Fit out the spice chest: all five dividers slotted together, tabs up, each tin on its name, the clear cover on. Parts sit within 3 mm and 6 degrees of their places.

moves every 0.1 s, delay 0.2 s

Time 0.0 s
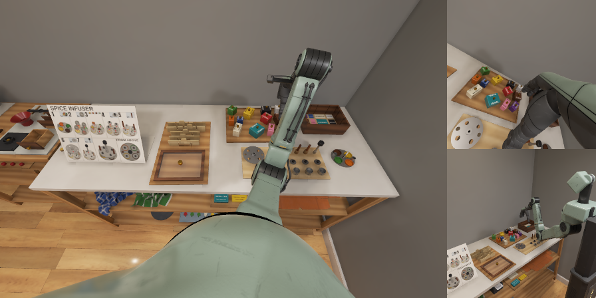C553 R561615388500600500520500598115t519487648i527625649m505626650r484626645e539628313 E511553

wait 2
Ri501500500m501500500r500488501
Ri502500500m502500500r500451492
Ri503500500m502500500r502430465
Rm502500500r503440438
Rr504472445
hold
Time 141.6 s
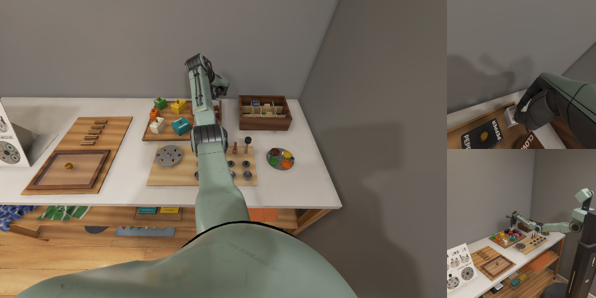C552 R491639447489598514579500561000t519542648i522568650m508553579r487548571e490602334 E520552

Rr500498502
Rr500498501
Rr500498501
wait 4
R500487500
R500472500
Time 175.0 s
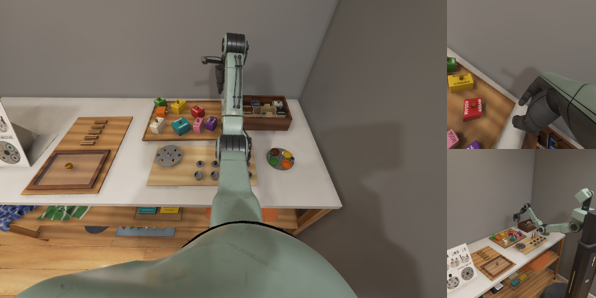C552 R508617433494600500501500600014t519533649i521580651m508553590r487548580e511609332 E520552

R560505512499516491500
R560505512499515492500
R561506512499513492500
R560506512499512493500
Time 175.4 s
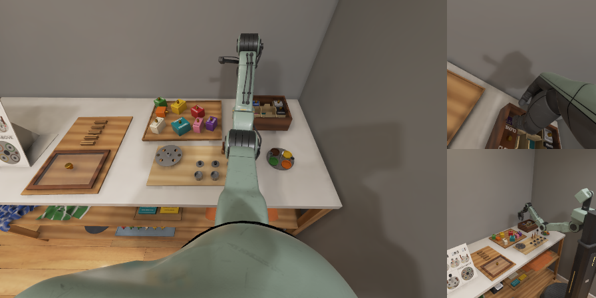C552 R532619437505600498522501598014t519533649i521580651m508553590r487548580e519603334 E520552

R555505511499510494500
R550504510499508495500
R541504508500505496500
R529503506500503498500
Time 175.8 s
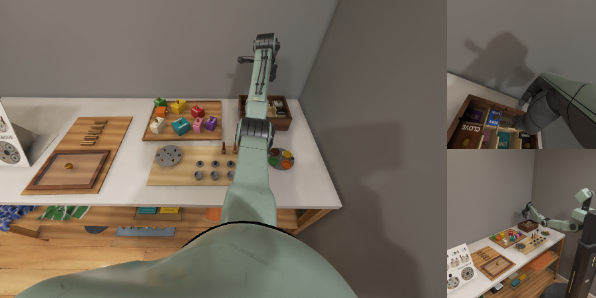C552 R557622441513599494538501593014t519533649i521580651m508553590r487548580e527591336 E520552

R515501504
R504499502501500499500
hold
hold
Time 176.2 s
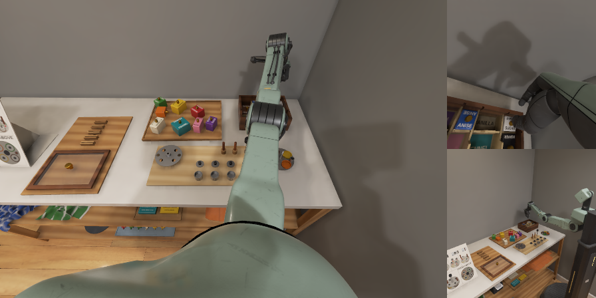C552 R568623443515599492542501591014t519533649i521580651m508553590r487548580e530584337 E520552

hold
hold
B498500501
B491500503
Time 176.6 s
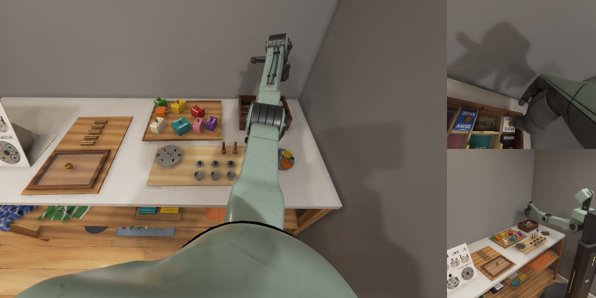C552 R569623443516598493542500591014t519533649i521580651m508553590r487548580e530585337 E520552

B482500507
B473500511
B465499515
B457499518
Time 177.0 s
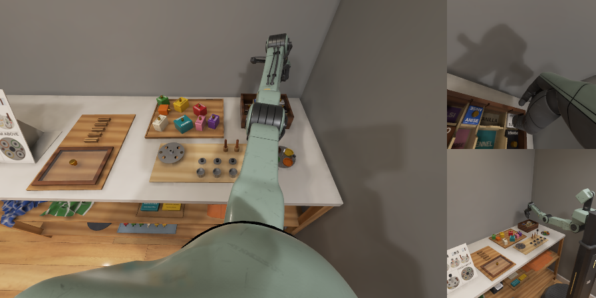C552 R568623443516598493542500591014t519533649i521580651m508553590r487548580e532585338 E520552

B451499518
R500499499 B446499519
B443499521
R498499500 B441499522
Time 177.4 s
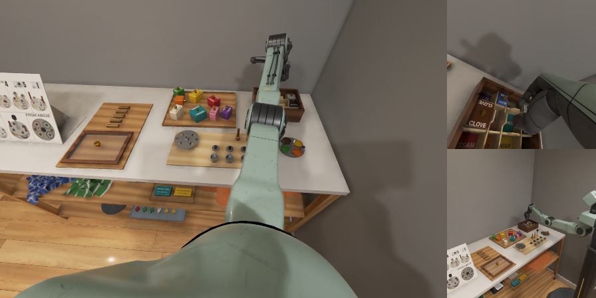C552 R568623443516598493542500591014t519533649i521580651m508553590r487548580e532585339 E520552

B441499522
R500500500 B442499522
B444499521
B449499519
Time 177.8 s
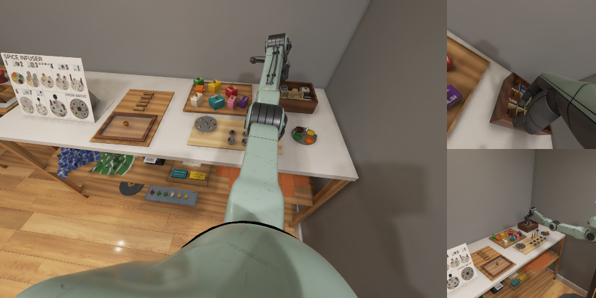C552 R568623444516598493542500591014t519533649i521580651m508553590r487548580e532585340 E520552

R501500500 B455499517
B461499514
B469499511
R501501500 B478500507
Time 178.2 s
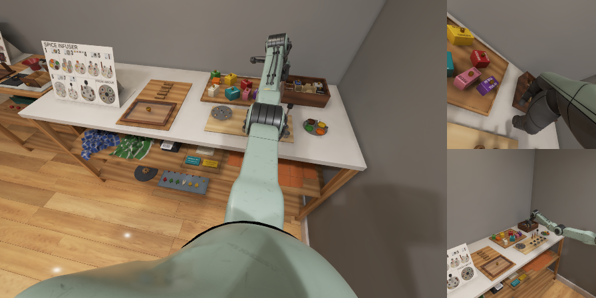C552 R568623444516598493542500591014t519533649i521580651m508553590r487548580e530585337 E520552

B487500503
B496500502
B506500506
B517500512
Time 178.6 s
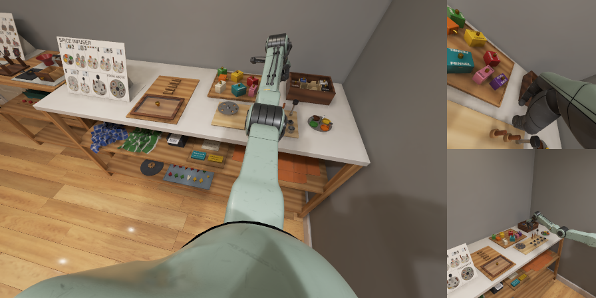C552 R568623444516598493542500591014t519533649i521580651m508553590r487548580e530585337 E520552

B527500519
B535500525
R499502502 B543501531
B550501536
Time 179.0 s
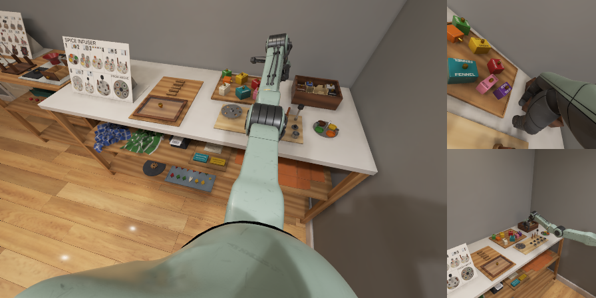C552 R568623443516598493542500591014t519533649i521580651m508553590r487548580e530585337 E520552

B554502538
B557502540
R499500501 B558502540
B558502540
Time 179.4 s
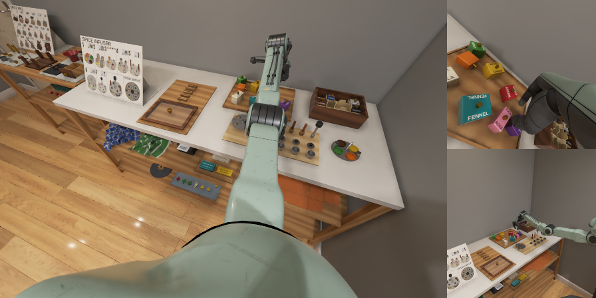C552 R568623443516598493542500591014t519533649i521580651m508553590r487548580e531585333 E520552

B556502539
B552502536
B546501532
B539501526
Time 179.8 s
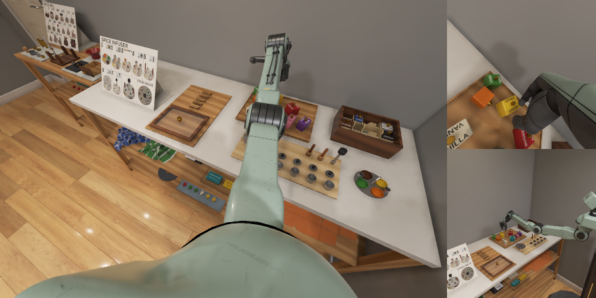C552 R568623443516598493542500591014t519533649i521580651m508553590r487548580e530584336 E520552

B530501521
R500499498 B521501515
R501498498 B511500507
hold
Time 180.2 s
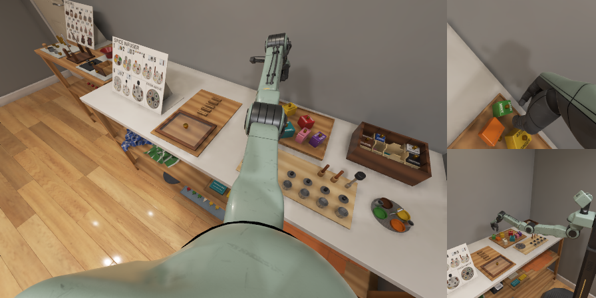C552 R568623443516598492542500591014t519533649i521580651m508553590r487548580e530584336 E520552

R501498498
hold
hold
hold
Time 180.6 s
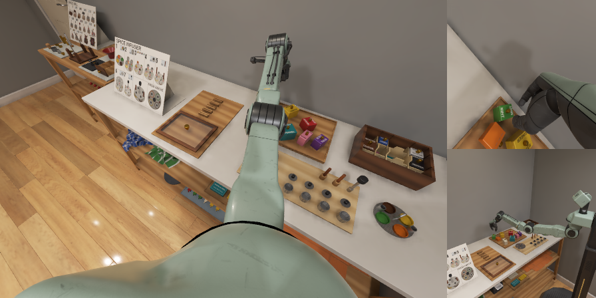C552 R568623444516598493542500591014t519533649i521580651m508553590r487548580e530584337 E520552

E491500
E468500
E435500
E405500
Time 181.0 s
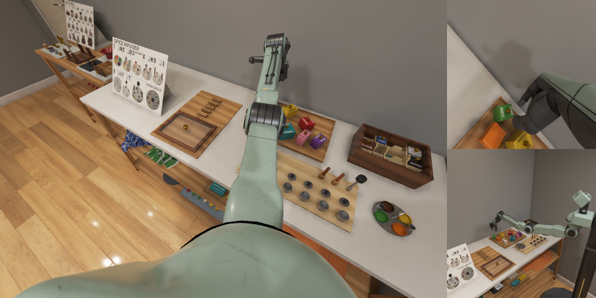C552 R552623448516598494535500594014t519533649i521580651m508553590r487548580e522585339 E516552

E388500
E388500
E408500
E441500
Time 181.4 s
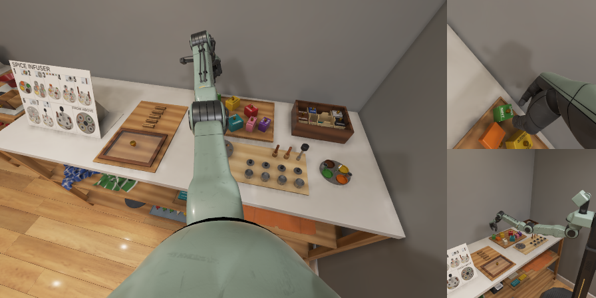C552 R460623450517598501494500600014t519533649i521580651m508553590r487548580e476585338 E493552

hold
hold
hold
hold
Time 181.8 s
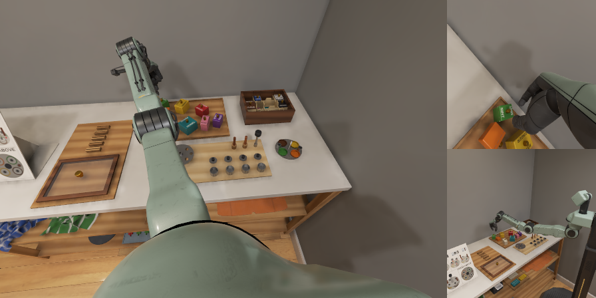C552 R417623437517598505475500597014t519533649i521580651m508553590r487548580e455585330 E481552

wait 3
R496499497 B501500498
R494499495500499500500 B502500494
R493500493 B503500489
R493501492500499500500 B505500485
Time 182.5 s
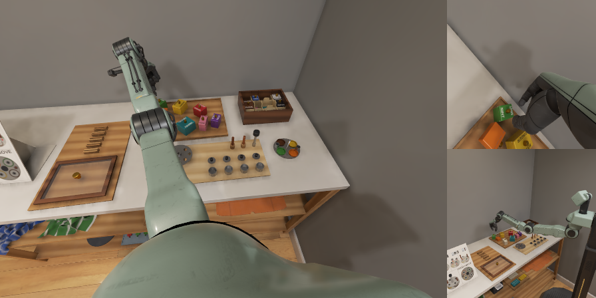C552 R415623436517598505474500597014t519533649i521580651m508553590r487548580e454586330 E481552

R490500489500498500500 B506500482
R485500487500497500500 B506500481
R481501485499497500500 B506500481
R479499484500497500500 B506500483
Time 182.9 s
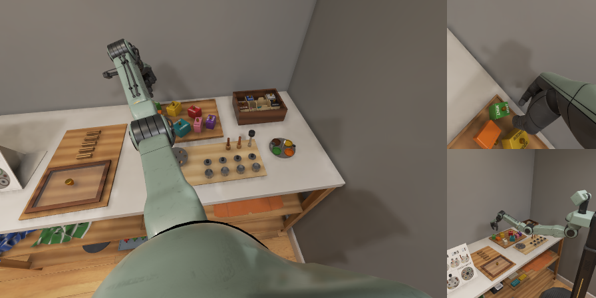C552 R411623432517598505471500596014t519533649i521580651m508553590r487548580e452591328 E481552

R480500484500497500500 B505500485
R481501486500497500500 B504500489
R483499489500498500500 B502500493
R485499491499498500500
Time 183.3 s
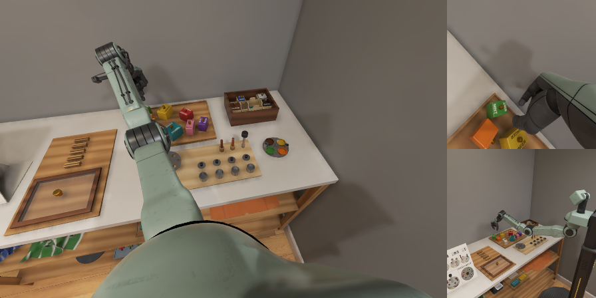C552 R402623425516598506467499594014t519533649i521580651m508553590r487548580e448594324 E481552

R487500492499498500500
R491500494
R495500497500499500500
hold
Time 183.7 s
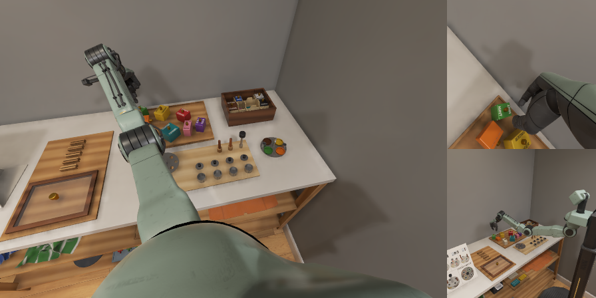C552 R395623421516598506464500593014t519533649i521580651m508553590r487548580e444594322 E481552

hold
R505496507
R510496514500501500500
R513507516
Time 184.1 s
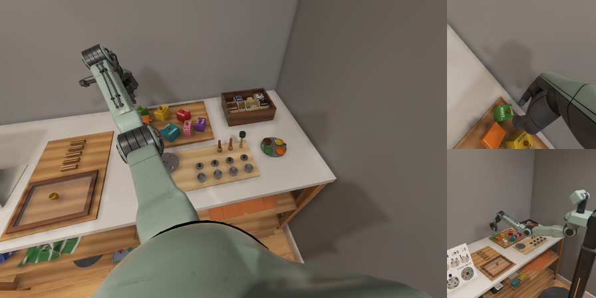C552 R395623421516598506463500593014t519533649i521580651m508553590r487548580e445592323 E481552

R511522514500501500500
R506526509
R502522503
R500513500
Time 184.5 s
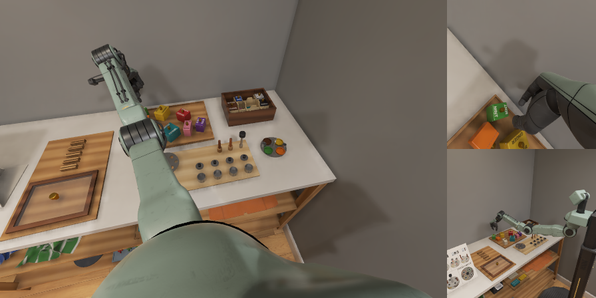C552 R400629428517598506465501594014t519533649i521580651m508553590r487548580e447590325 E481552

hold
hold
R492505497500502500500t500501500i500497500
R486511494t500505500i500494500
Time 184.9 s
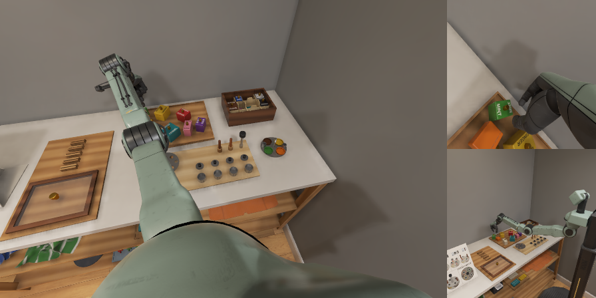C552 R400633428516598506465500594014t519533649i521580651m508553590r487548580e448592325 E481552

R487512495501501500500
R492511497t500504500i500494500
R496507498t500504500i501494500
R499503500t500504500i501494500
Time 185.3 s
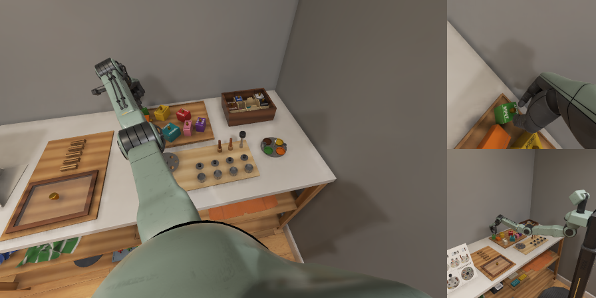C552 R395637426517598506467500594007t519537649i521575651m508553590r487548580e445592323 E481552

R500501500t500504500i501494500
Rt500504500i500498499
R501501500t500505498i501492497m500500499r500500499
Rt501512496i502486495m500499496r500500496
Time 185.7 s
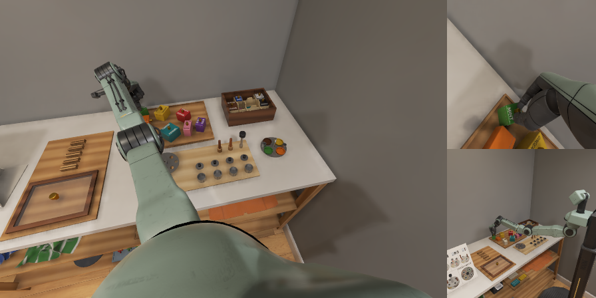C552 R394638426516598506467499594001t519541649i522569651m508553590r487548580e445592323 E481552

Rt502517494i503480493
R500500500i503482493m500500496r500500496
Ri503482493m500500496r500500497
Rm500500496r500500497
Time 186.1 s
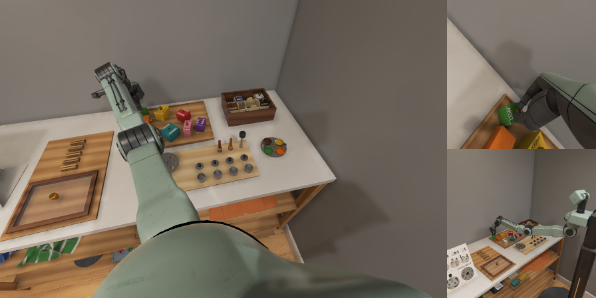C552 R394638426516598506467499594000t519541648i522567650m508552586r487548576e445593323 E481552

Rm500500496r500500497
Rm500500496r500501497
Rr500498501
Rr500498501
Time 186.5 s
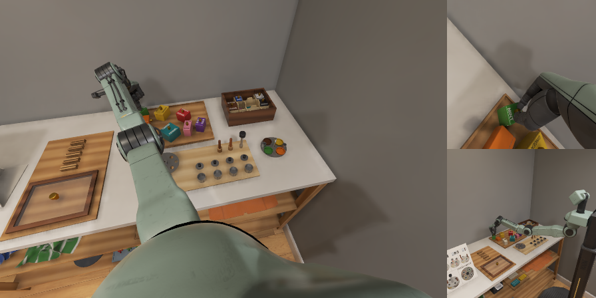C552 R394638426516598506467499594000t519541648i522567650m508552581r487549572e445593323 E481552

hold
Rr500498502
hold
hold
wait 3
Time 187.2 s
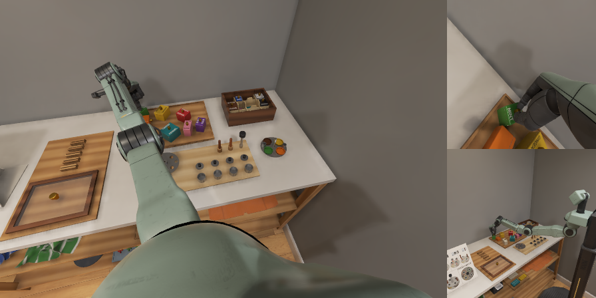C552 R394638426516598506467499594000t519541648i522567650m508552579r487545575e445592323 E481552

hold
R500485500
R500468500
R500451500
R503444499
R515451500500498500500
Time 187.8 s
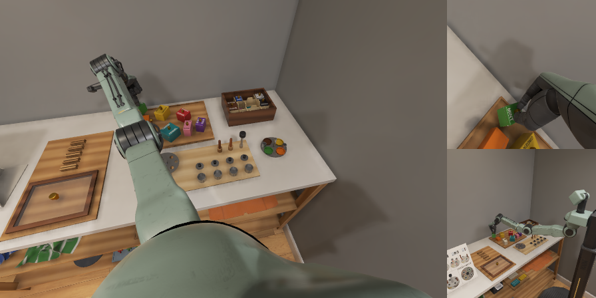C552 R394626426516598506467499594000t519541648i522567650m508552579r487545575e444588324 E481552

R528465500499497500500
R540480501499497500500
R548492501500496500500
R554500500499496500500
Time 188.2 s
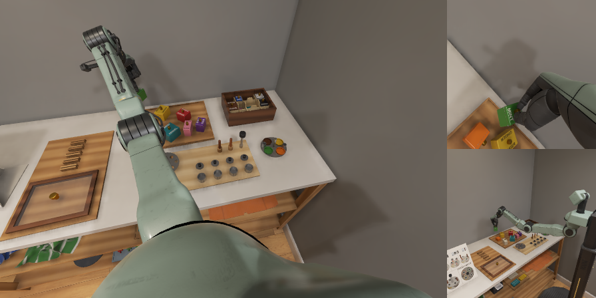C552 R408609426516598508463499593000t519541648i522567650m508552579r487545575e449588327 E481552

R559502500499495500500
R563502501499494499500
R565502501499494499500
R565502500499494500500
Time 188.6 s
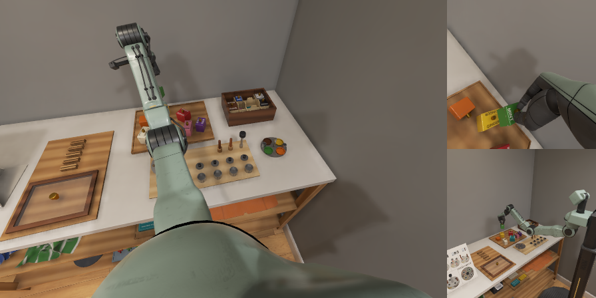C552 R430609426515598509456499590000t519541648i522567650m508552579r487545575e464601329 E481552

R564502500499493500500
R564502500499493500500
R564502501499493500500
R564502501499492500500
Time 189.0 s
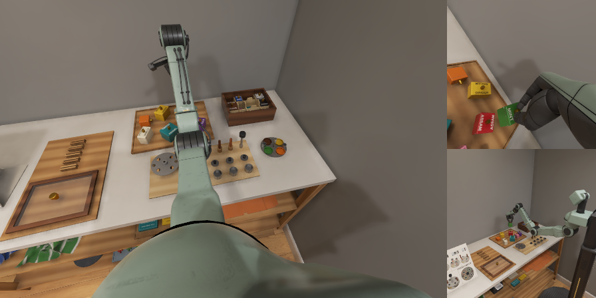C552 R462610426514599510446499584000t519541648i522567650m508552579r487545575e482607332 E481552

R564500500500492499500
R564500500500493500500
R563501500499493500500
R563501500499493500500
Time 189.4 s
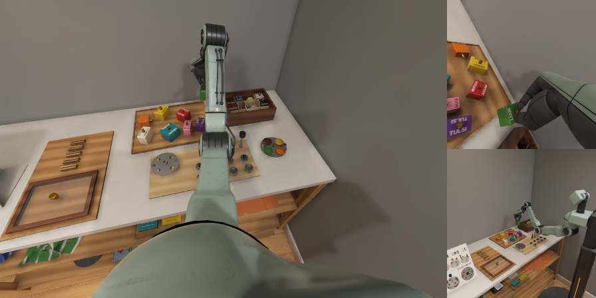C552 R490610426513598512437499577000t519541648i522567650m508552579r487545575e500608333 E481552

R563501500500494500500
R563500501500494500500
R563499501500494500500
R563500500500494499500
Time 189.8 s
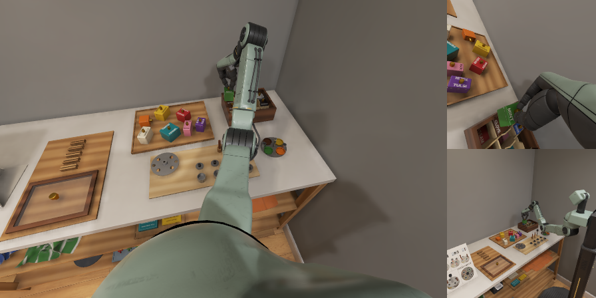C552 R515611426512599512430499571000t519541648i522567650m508552579r487545575e518603333 E481552

R563501500500495499500
R561501500500496500500
R554502500500496500500
R547504500501497500500
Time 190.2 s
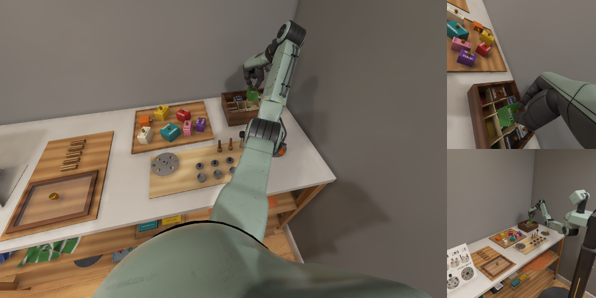C552 R546611427510599513424500564000t519541648i522567650m508552579r487545575e534591331 E481552

R533511500501498499500
R517518500
R506515500
R501506501500500500500
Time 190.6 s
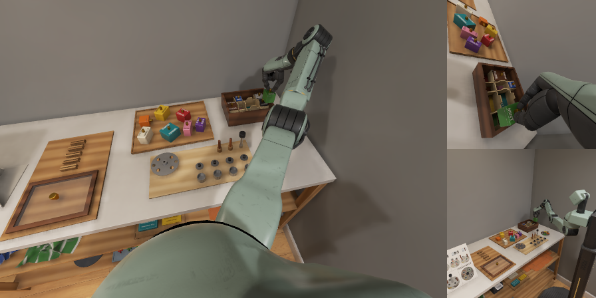C552 R558616427510599514422499562000t519541648i522567650m508552579r487545575e542582330 E481552

hold
hold
R497504500500499499500
R495508502500498498500
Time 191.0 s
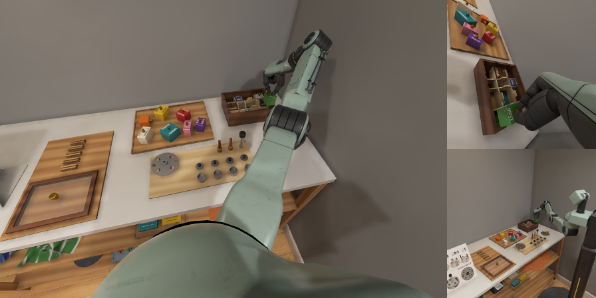C552 R558618427510598514421500562000t519541648i522567650m508552579r487545575e542582330 E481552

R496509502
R498509500
R501511499
R502513499
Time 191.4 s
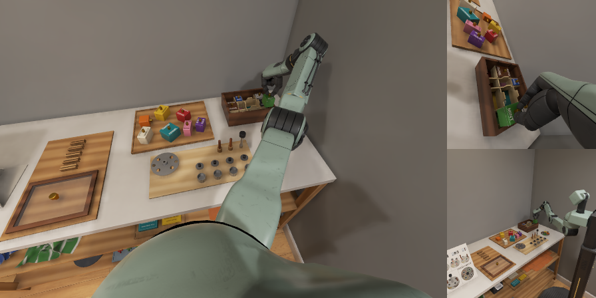C552 R557622427512598514421501561000t519541648i522567650m508552579r487545575e541585330 E481552

R503515498
R503516498
R501517499
R499519500
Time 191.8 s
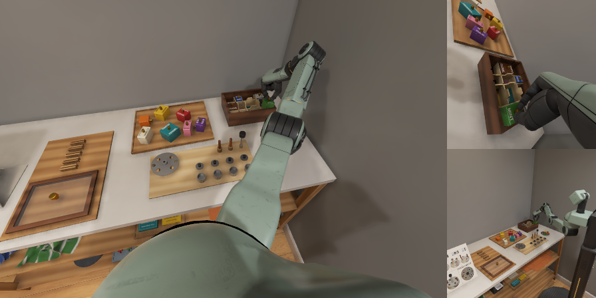C552 R558629426511598514420501561000t519541648i522567650m508552579r487545575e542588329 E481552

R499519501
R499517501
R499512500
R499508499
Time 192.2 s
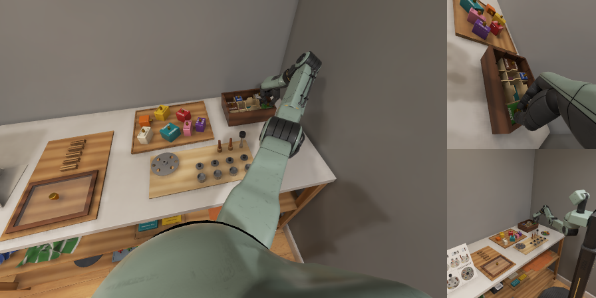C552 R558636427512598514421501561000t519541648i522567650m508552579r487545575e541592328 E481552

R500503500
hold
hold
hold
